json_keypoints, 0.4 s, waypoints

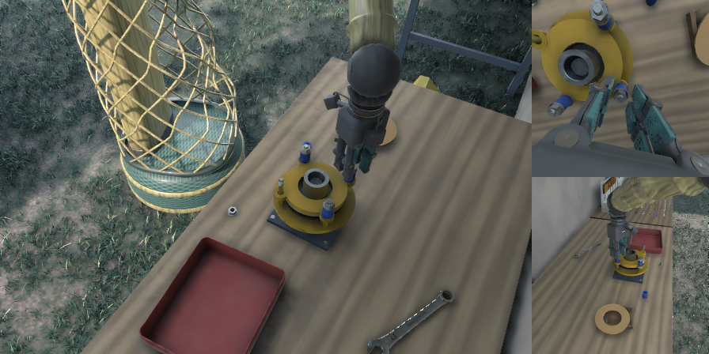R 694 -677 148, 0 1 -100, 77 64 0, 30. Camera 627 -1288 815, -12 63 -77, 98 18 0
{"arm": {"points": [694.1, -677.8, 268.1, 674.7, -692.8, 148.0, 713.0, -661.1, 148.1]}}

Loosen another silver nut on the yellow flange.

{"arm": {"points": [694.6, -677.9, 267.6, 686.6, -683.5, 147.5, 702.0, -670.7, 147.6]}}
